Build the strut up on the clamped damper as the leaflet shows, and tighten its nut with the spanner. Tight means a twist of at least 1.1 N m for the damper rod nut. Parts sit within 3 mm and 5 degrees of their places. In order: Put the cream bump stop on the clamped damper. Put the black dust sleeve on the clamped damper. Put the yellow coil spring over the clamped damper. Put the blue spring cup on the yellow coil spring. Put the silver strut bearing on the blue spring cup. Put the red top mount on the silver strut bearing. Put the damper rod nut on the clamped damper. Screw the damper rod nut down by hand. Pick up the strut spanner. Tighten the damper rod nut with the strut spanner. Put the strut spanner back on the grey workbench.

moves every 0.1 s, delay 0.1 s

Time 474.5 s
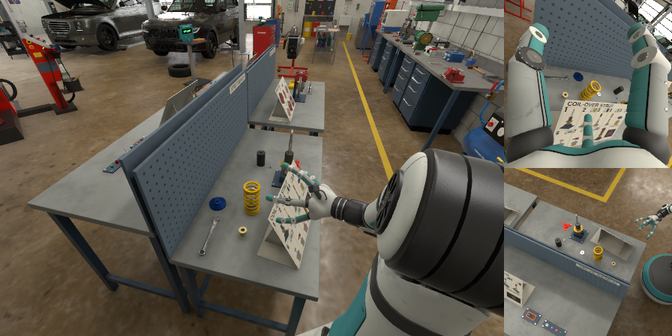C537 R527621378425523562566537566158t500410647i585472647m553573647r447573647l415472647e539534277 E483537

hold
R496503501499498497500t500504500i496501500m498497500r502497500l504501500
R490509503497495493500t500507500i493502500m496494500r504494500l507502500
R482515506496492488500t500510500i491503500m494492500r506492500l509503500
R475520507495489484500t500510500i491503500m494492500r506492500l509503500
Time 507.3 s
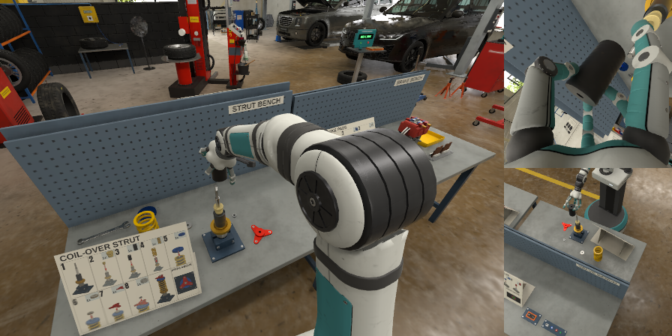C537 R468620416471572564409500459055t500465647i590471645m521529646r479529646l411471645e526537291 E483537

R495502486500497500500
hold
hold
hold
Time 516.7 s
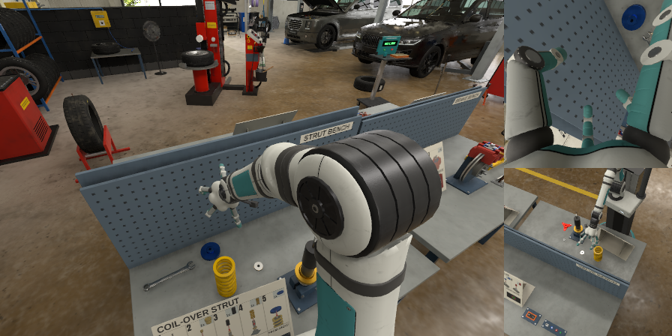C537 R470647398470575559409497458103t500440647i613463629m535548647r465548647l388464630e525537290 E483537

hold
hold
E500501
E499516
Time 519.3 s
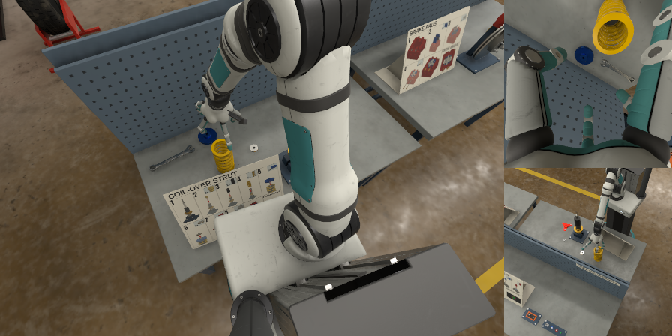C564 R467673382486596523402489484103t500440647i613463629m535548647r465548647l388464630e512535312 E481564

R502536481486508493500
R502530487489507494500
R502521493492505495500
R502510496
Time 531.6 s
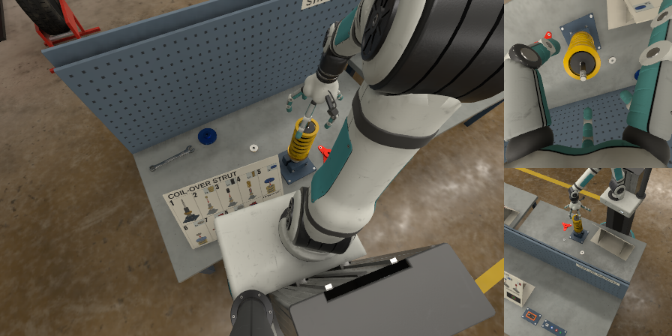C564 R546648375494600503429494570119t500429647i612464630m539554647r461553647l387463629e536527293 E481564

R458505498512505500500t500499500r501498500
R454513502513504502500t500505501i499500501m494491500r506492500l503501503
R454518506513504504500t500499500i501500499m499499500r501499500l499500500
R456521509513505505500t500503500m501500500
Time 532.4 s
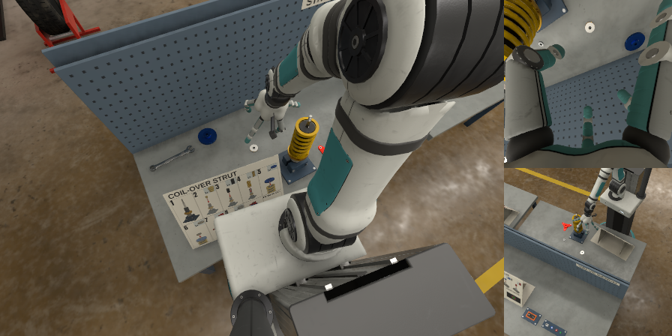C564 R510661382490592537441464573110t500436647i611464631m537550647r463551647l388464630e531526291 E481564

R463528515507503507500i501500499
R465529516505503508500
R466528515503503508500
R466529515501503508500
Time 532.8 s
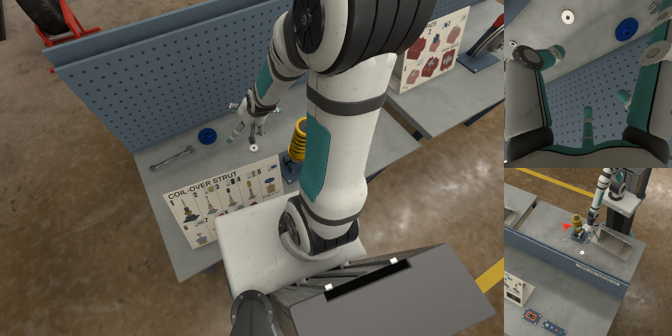C564 R495673388484587546449453572110t500437647i612464630m537550647r463551647l388464630e524531307 E481564

R465531516499502507500i502499498
R466533517498502506500
R467534518496502504500
R467535519494502501500
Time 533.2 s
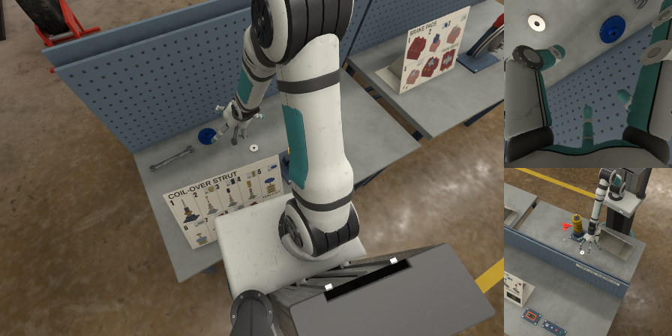C564 R479687396478587545456450575110t500437647i613463629m537550647r463551647l388464630e514540323 E481564

R468535518493502499500
R469535518492502497500
R469535517490501496500
R469536517488501496500
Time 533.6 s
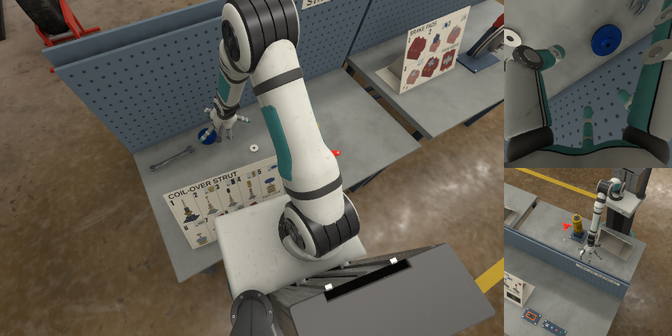C564 R465703404482592534457461582110t500437647i613463629m537550647r463551647l388464630e503555336 E481564

R469536516487501495500
R470535516487501494500
R473533514487501494500
R476530513488500494500
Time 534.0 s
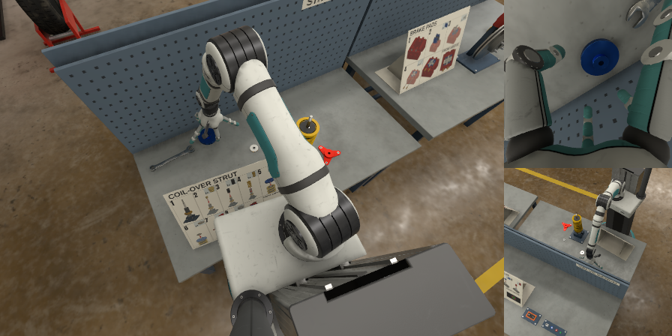C564 R451720411491598515456483588110t500437647i613463629m537550647r463551647l388464630e492576345 E481564

R480525511490500494500
R484520508492501495500
R491512505496500497500
R498503502499500499500
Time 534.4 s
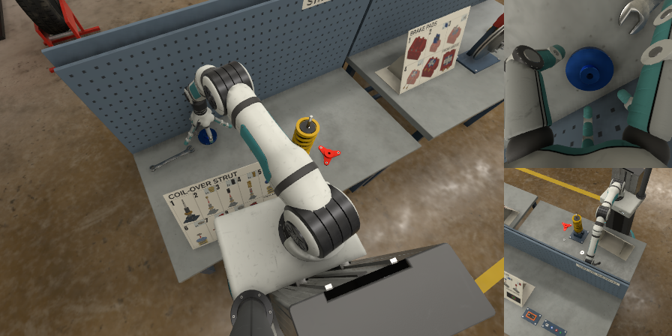C564 R443731414500600500456500590110t500437647i613463629m537550647r463551647l388464630e486599350 E481564

R501498500
hold
hold
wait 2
R501498500
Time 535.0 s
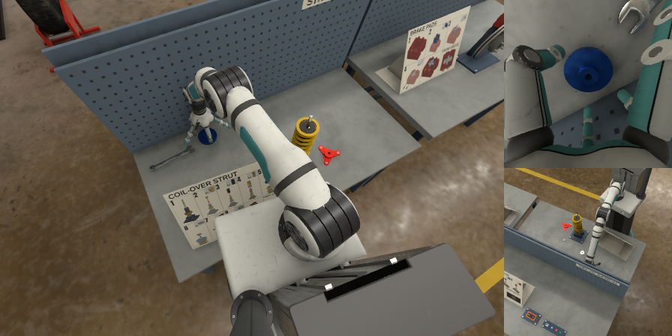C564 R443731415501600500456500590110t500437647i613463629m537550647r463551647l388464630e486601350 E481564

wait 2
R501505500
R501511500
R501516499
R501517499
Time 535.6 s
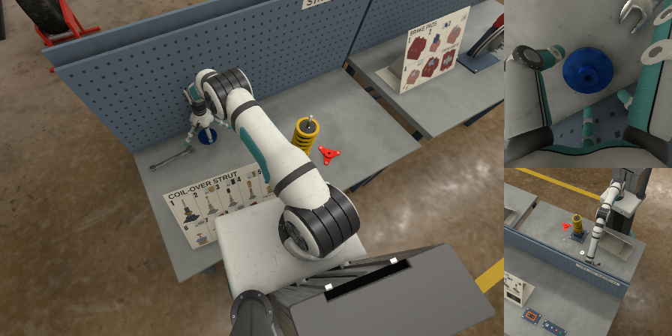C564 R443734415501600500456500590110t500437647i613463629m537550647r463551647l388464630e486604351 E481564

R501515499
R501510500
R501505499500500501500
hold
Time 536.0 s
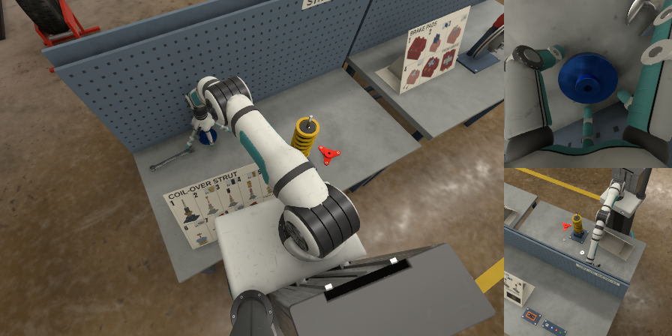C564 R443741415501600500456500590110t500437647i613463629m537550647r463551647l388464630e485610351 E481564

hold
Rt500501500m499499500r501499500
Rt500504500m497496500r503496500
Rt500508500m495494500r505493500
Rt500510500m494492500r506492500
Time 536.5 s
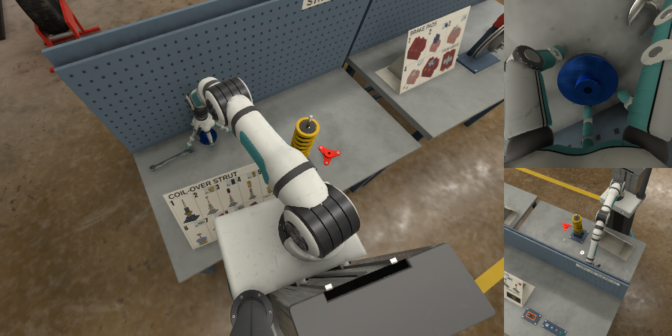C564 R443741415500600500456500590105t500439647i613463629m535548647r464549647l388464630e486610351 E481564

Rt500510500m493491500r507491500
Rt500510500m493490500r507491500
Rt500503499i499500501m499498499r501499499l499500499
Rt500508498i497501503m496494499r503496499l501500501
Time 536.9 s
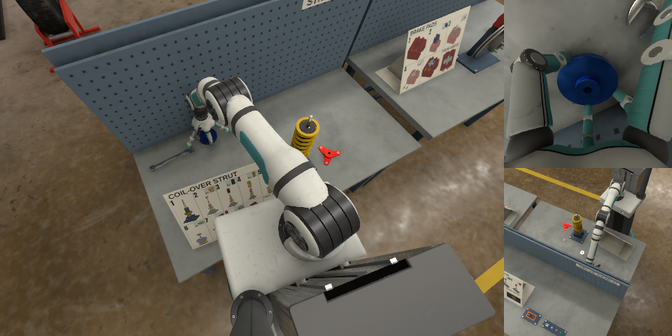C564 R443741415500600500456500590090t500446648i613463629m531543647r469542647l388464630e486610351 E481564

Rt500514497i494502506m493490498r506492498l505501504
Rt500514497i493503507m493489498r507491498l507502506
R501499500t500515497i493503506m492488497r508489498l507502505
Ri493502505l506502505
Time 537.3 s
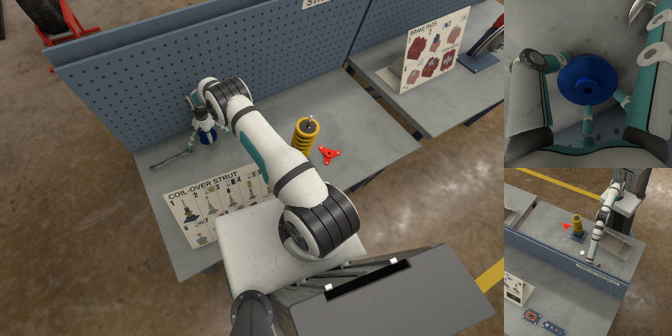C564 R443741415500600500456500590089t500447647i607465634m531543647r470542647l394465635e486610351 E481564

Ri495501504l506502504
Rl506502504
hold
R501497499i501500499l505502503
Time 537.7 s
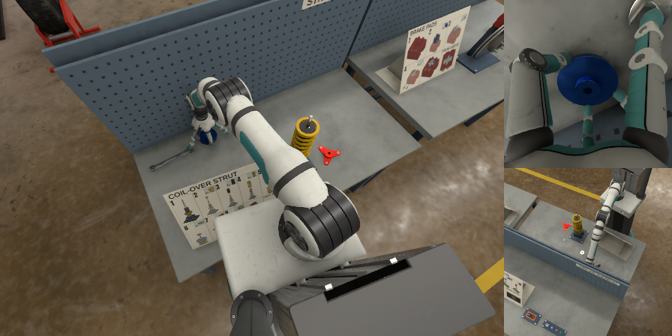C564 R443741415500600500456500590089t500447647i599467641m531543647r470542647l402468641e486611351 E481564

R501490499
R502480499l504501502
R508468498500501500500
R515460496l503501501
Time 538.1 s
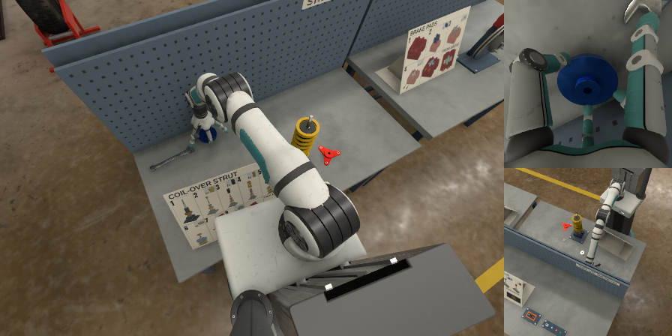C564 R444736415500600500457500590089t500447647i596469643m531543647r470542647l406469643e486607351 E481564

R522455494500502500500l503501501
R527454493500504500500l503501501
R530454492499504500500
R531454491499504500500
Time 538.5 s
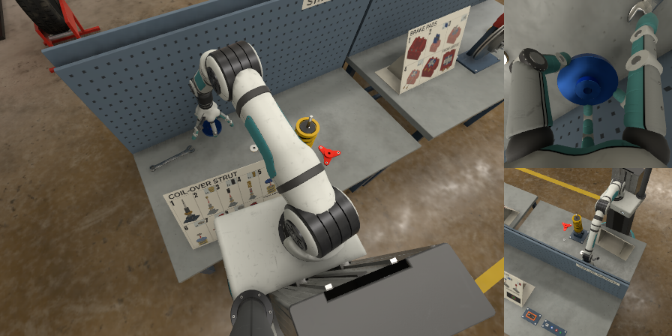C564 R453717412499600500460499592089t500447647i595469643m531543647r470542647l410471644e491586349 E481564

R532455491500505500500
R533456491500505499500
R533457491499504499500
R533457491499505500500
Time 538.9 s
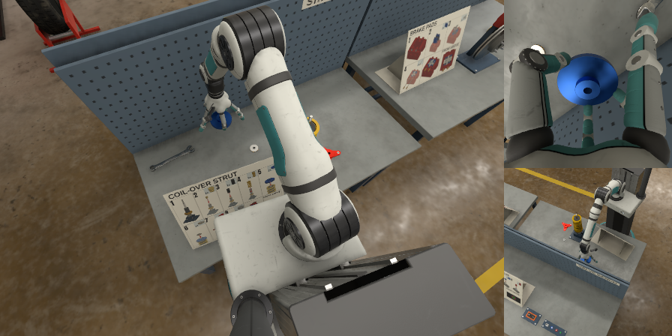C564 R467697409500600501467499594089t500447647i595469643m531543647r470542647l410471644e500566343 E481564

R534457490499506500500
R535457489499505500500
R535459489500505499500
R536460489500506499500
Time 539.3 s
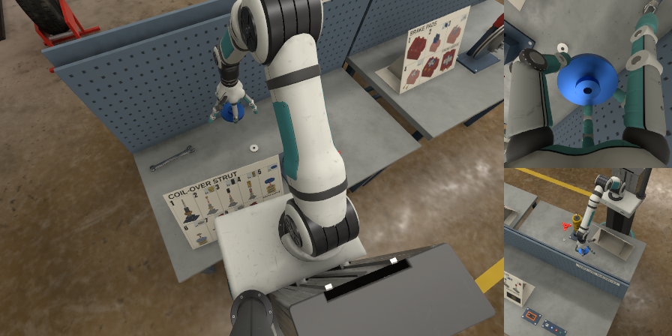C564 R481679404499600500474499597089t500447647i595469643m531543647r470542647l410471644e510550334 E481564

R537460488499507500500
R538461488499507500500
R539463487499507499500
R539465486499508499500
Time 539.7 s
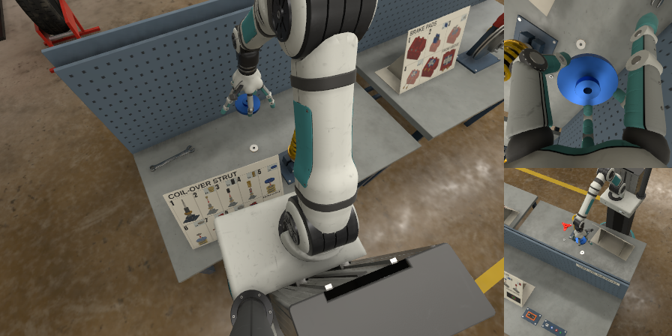C564 R497662399499600500484500599089t500447647i595469643m531543647r470542647l410471644e520539322 E481564

R541467485500508500500
R542469484500509500500
R544472482499510500500
R545477481499510500500
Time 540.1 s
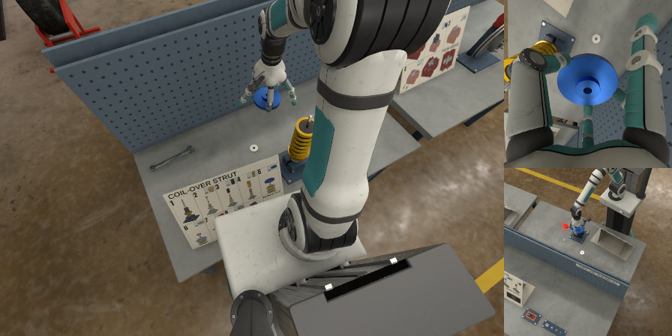C564 R515648393499600500498500600089t500447647i595469643m531543647r470542647l410471644e528531309 E481564

R547483480500511499500
R548490478500512499500
R548499477499513499500
R546506477499513500500
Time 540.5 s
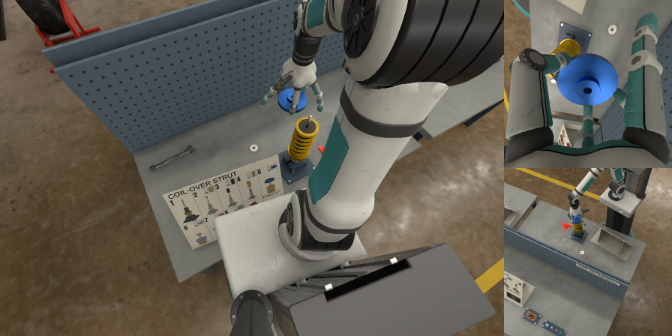C564 R535643383499600500515500599089t500447647i595469643m531543647r470542647l410471644e534527297 E481564

R536509481500511500500
R525508486500508499500
R513505493
hold
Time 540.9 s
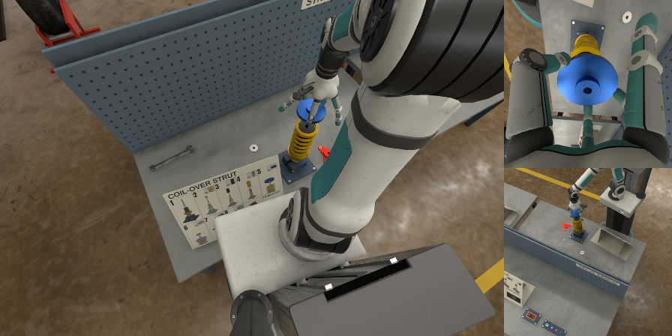C564 R549646376499600500529500596089t500447647i595469643m531543647r470542647l410471644e536526293 E481564

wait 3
R501499499
hold
R501500499
hold
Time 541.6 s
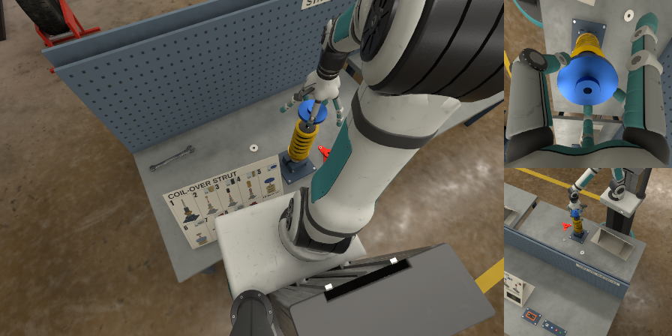C564 R550647376499600500529500596089t500447647i595469643m531543647r470542647l410471644e536527293 E481564

hold
hold
R500503498
R500507498500500499500
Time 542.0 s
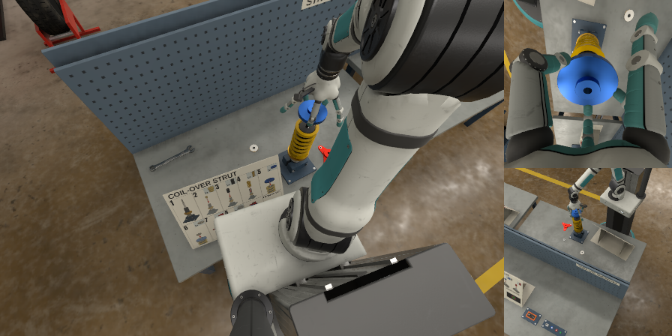C564 R550647376499600500529500596089t500447647i595469643m531543647r470542647l410471644e536527293 E481564

R500510499
R500512499
R500517499
R500522500
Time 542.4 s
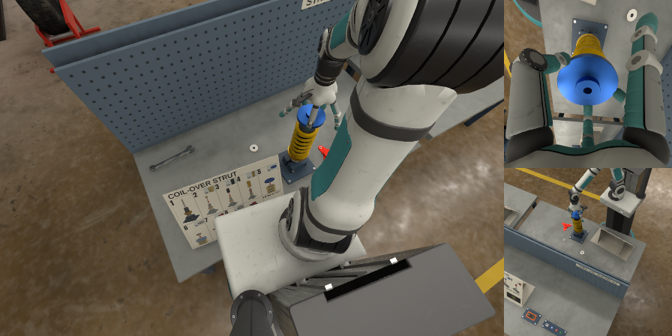C564 R550653376500600500529500596089t500447647i595469643m531543647r470542647l410471644e537527296 E481564

R501525500
R501524499
R500520499
R500514499
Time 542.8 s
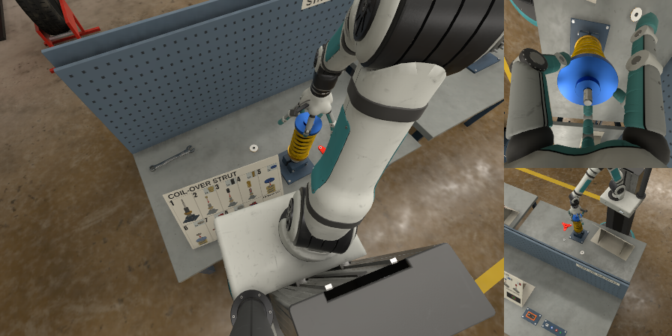C564 R550664376500600500529500596089t500447647i595469643m531543647r470542647l410471644e538529303 E481564

R501506499
hold
hold
R500500499
Rt500511498i503499498m494491498r505492498l501500500
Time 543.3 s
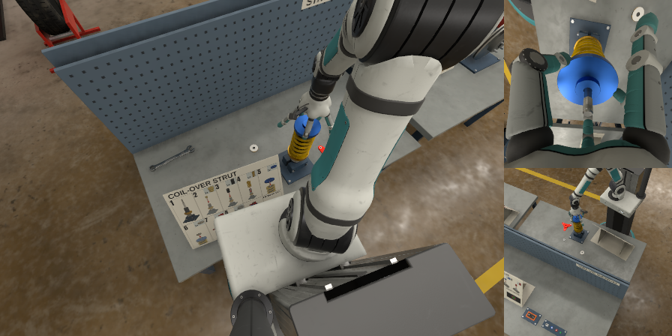C564 R549667376500600500529500596089t500447647i595469643m531543646r470542647l411471645e538530306 E481564

Rt500504500i501500499m498497500r502497500l501500500
R500499499t500499500i501500500m500501500r500501500l499500500
Rl499500500
R501498499t500499500i502499499m501500500r500501500
R501494499t500499500m501500500
R500490499t500497500i503499498m502502500r498503500l496499498
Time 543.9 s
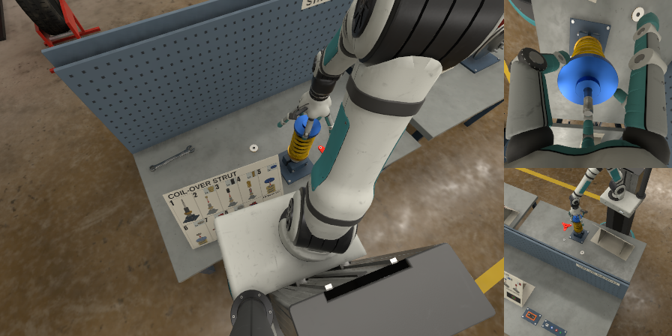C564 R550666376500600500529500596093t500445647i596469643m532545647r469544647l410471644e538530306 E481564

R500487499m502503500r497503500
R501486499i507498495m501502500l489496494
R501491500i511496491l487496492
Ri509497493l487496491
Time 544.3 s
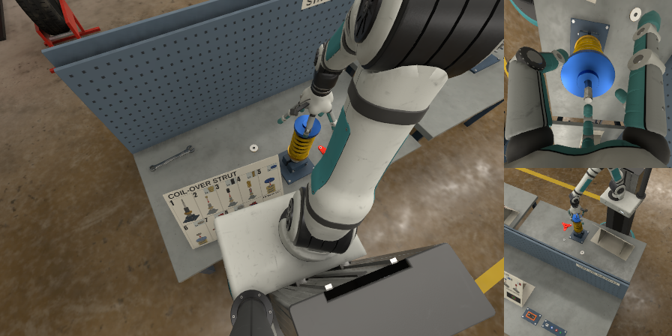C564 R550661376500600500529500596098t500443647i598468641m534547647r467546647l402468641e538529302 E481564

Ri513496489l489496491
Ri510497491l492497493
R500498499t500502500i510497491m499499500r501499500l494498495
R500490499t500505500m497496500r503496500
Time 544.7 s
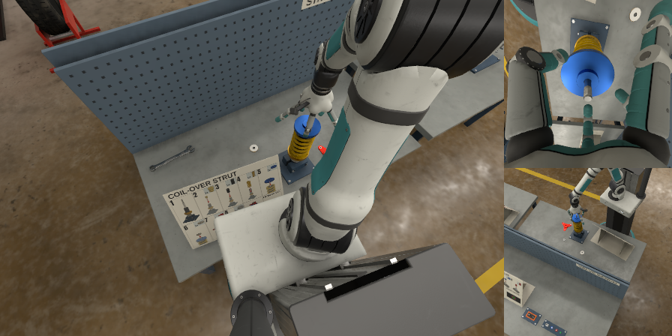C564 R550661376500600500529500596099t500443647i606465635m534547647r466546647l390464631e538529302 E481564

R501481499t500509500m495493500r505493500
R500472500t500510500m494491500r506491500
R499467502502499500500t500511497m493491497r507490497
R495474511505497499500t500511493m493490493r507490493
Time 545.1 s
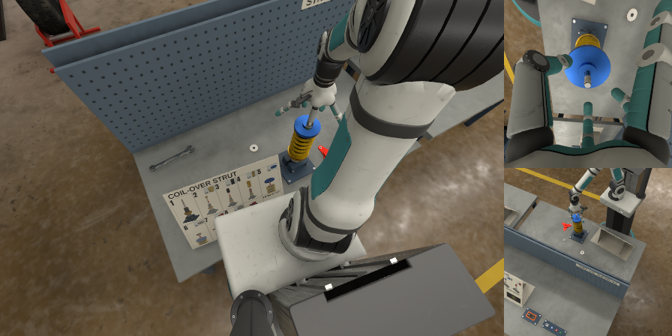C564 R549651376500600501529499596080t500453647i609465633m529539647r472539647l387463629e537527297 E481564

R489485521509494499500t500511490m493491491r507491490
R483496531512492499500t500506494m496495494r503496494
R479504537514491498500t500504494m497496494r502497494
R476513539515490498500t500502497m498497496r502498496
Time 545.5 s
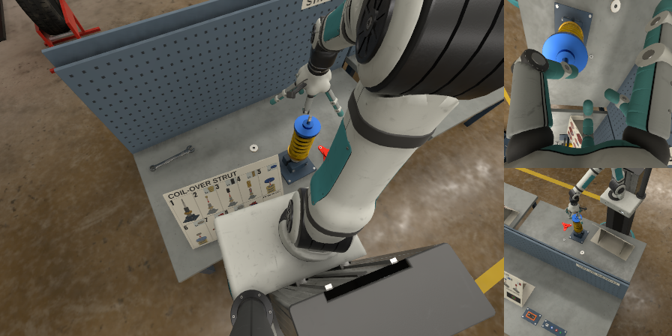C564 R543646387501599515519485597055t500465637i609465633m521529638r479529637l387463629e535527293 E481564

R475520537515490499500t500502497m499498497
R475527532514491499500t500501502i503499497m499499500r501498500
R476533527513492499500t500498502i504499496m500500499r500499500
R477539521511492500500t500501500
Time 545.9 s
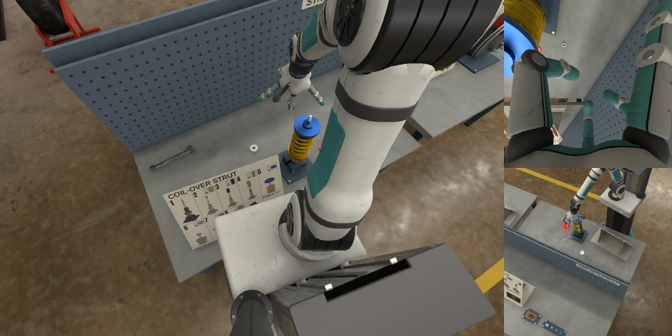C564 R532656404500594535505465593050t500467636i609465633m519527635r481527634l387463629e534529303 E481564

R478542515509493500500t500503499i503499498m498497498r502497498l502501501
R479544509507494500500t500501498i504499496m501500500r500500499l501500500
R480546505505494500500m501501500l499500499
R481547500503494500500t500499499
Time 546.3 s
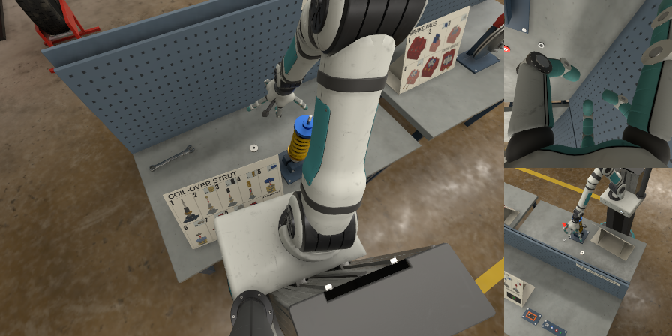C564 R523675410497589546495454589047t500468635i611464631m519525633r481525633l389464630e530536319 E481564

R482548497500495500500i501499499m500501500
R482548494497495499500
R483548492494495499500
R484547491491495499500
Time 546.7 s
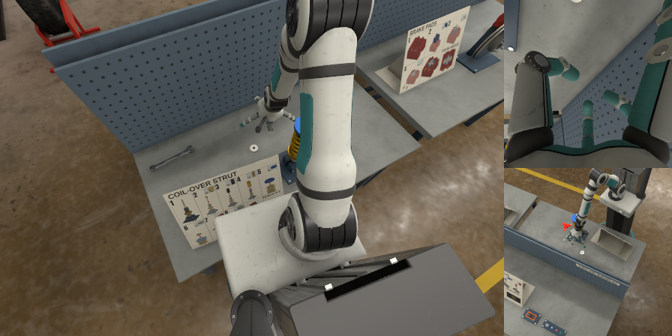C564 R514696409494590543488457589050t500467634i613463629m519527634r481526633l387463629e526547335 E481564

R485546489489496498500
R485546488487496497500
R485545487485496497500
R486545486483496497500
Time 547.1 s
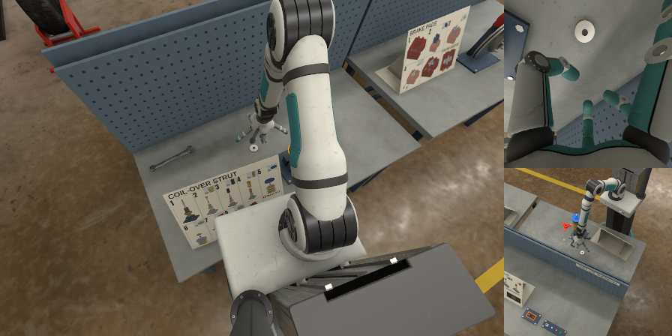C564 R508717404495597526480474595050t500467634i613463629m519527634r481526633l387463629e520561347 E481564

R486542486483496497500
R489534489487497497500
R493523492491498498500
R497511495495499499500
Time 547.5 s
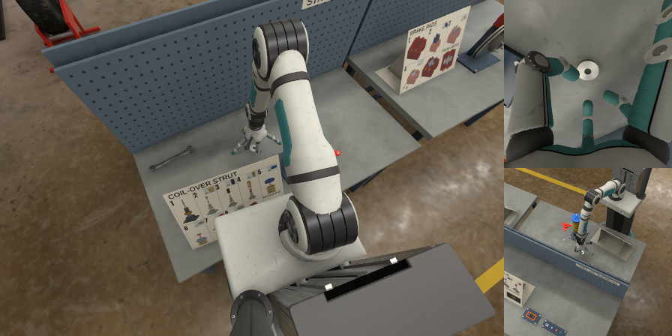C564 R502735398499600503475497597050t500467634i613463629m519527634r481526633l387463629e514577355 E481564

hold
R501499500
hold
hold
hold
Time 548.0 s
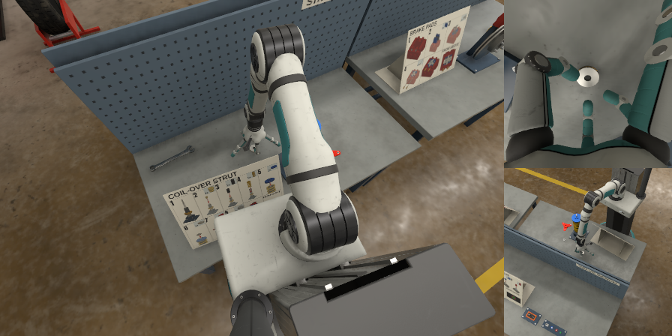C564 R502737398500600500474500597050t500467634i613463629m519527634r481526633l387463629e513581357 E481564

R501505499
R501510499
R501514499499499500500
R500515499
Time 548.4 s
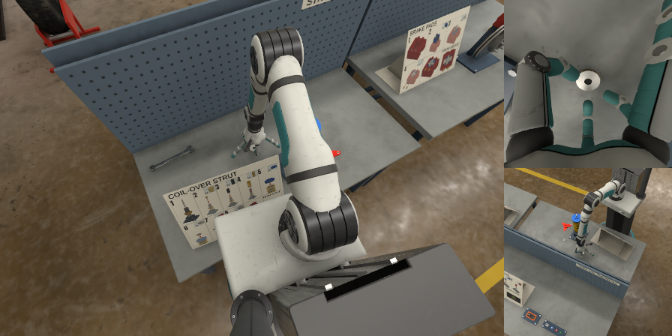C564 R502740397500600500474500597050t500467634i613463629m519527634r481526633l387463629e513583357 E481564

R501513499500500500500
R501509500
R501505499
hold
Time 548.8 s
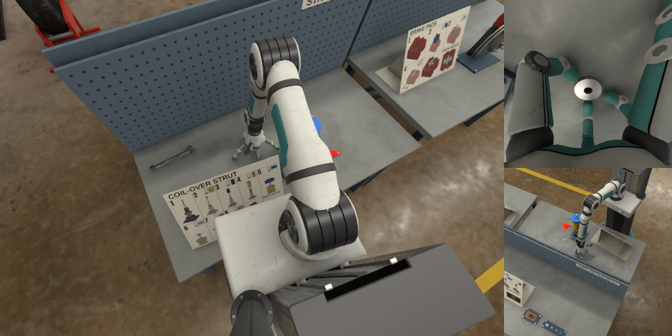C564 R502745397500600500474500596049t500467633i613463629m519527633r481526633l387463629e512588359 E481564

Rr500501501
Rm500500501
Rt500501500m499498500r501499500
Rt500505499m497496499r503496499
hold
Rm497496500r503496500
Rm497496500r503496500
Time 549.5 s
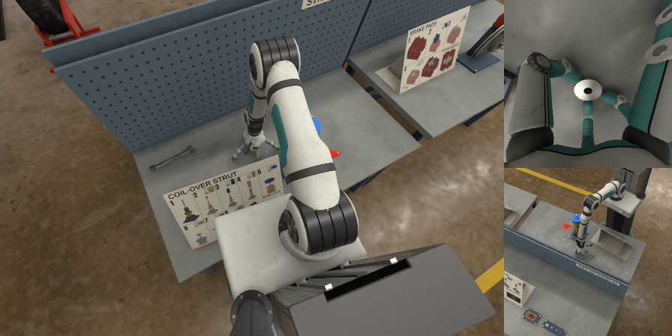C564 R502745397500600500474500596042t500471632i613463629m517524632r483523632l387463629e512588359 E481564

Rm497496500r503496500
Rt500501500m497496500r500501500
Rt500502499m500500499r500500499l501500501
Rt500505498i495502504m499499498r501498498l505501505
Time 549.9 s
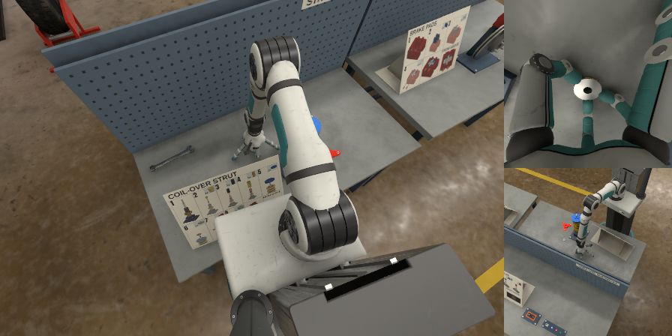C564 R502745397500600500474500596036t500472633i613463629m515520633r485521633l387463629e512588359 E481564

Ri494502505r502497498l506502505
Rt500503499i494502505m499498499l506502505
R500499500i494502505r502498499l506502505
Ri494502505l506502505
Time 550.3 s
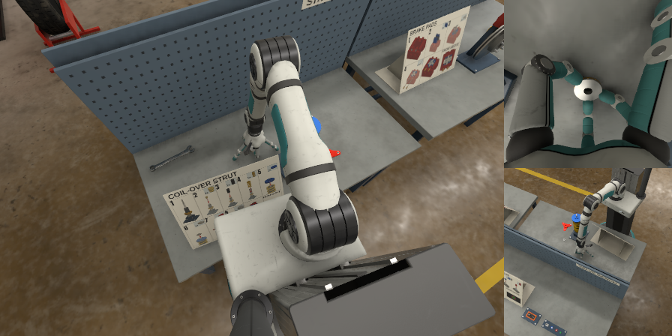C564 R502745397500600500474500596036t500474632i608465633m515521632r485521632l392465633e512588359 E481564

Ri494502505l506502505
Rt500503498i494502505m498498499r501497499l506502505
R501499500l506502505
R501496500i494502505l505502504
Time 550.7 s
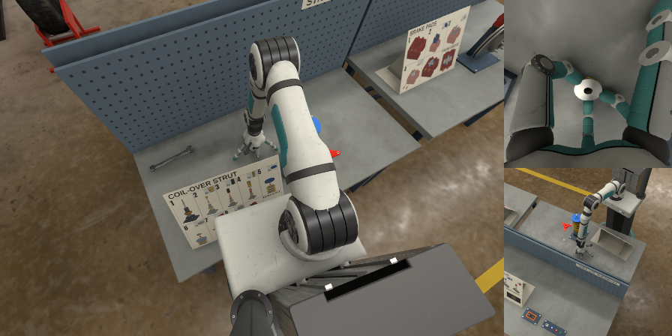C564 R502745397500600499474501596036t500473632i606465635m515521632r485521632l393465635e512588359 E481564

R501490499r502497499
R501481499i497501502
R501471501
R504460503500501500500
